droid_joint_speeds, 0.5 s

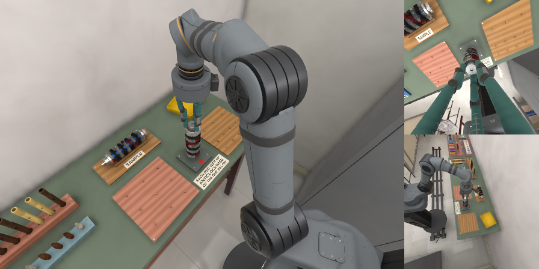R joints -21 43 21 86 -26 87 117, 547 -81 206, 0 0 -100, 28 -96 0, 29. Torso joints 761. Base. Camera 252 240 726, 37 -47 -80, -77 -64 2

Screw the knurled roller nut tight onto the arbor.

[-0.10, 0.14, 0.05, -0.08, -0.02, 0.05, 0.98, 0.70, 0.000, 0.000, 0.000, 0.000]
